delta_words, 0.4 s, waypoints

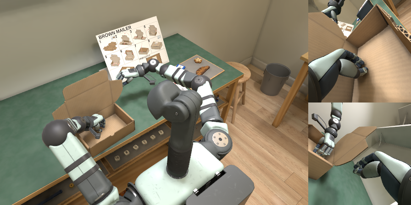R -167 816 961, -60 76 -23, -71 -65 -27, 0, tips 12 35 104, 18 46 106, 3 42 106, -11 42 102. L -249 937 783, 7 98 16, -37 18 -91, 12, tips 16 -29 104, 18 -53 105, 4 -53 105, -11 -54 103. Base. Camera 1753, 1 70 72, 100 -1 0

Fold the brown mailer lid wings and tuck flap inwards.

R right 16 down 2 near 46 ccw 3 tipleft 2t501513494i499490496m500496497r500500500 L right 2 down 9 near 4 tipnear 1 open 17t501517502i500499500m500500500r500500500 B500500500
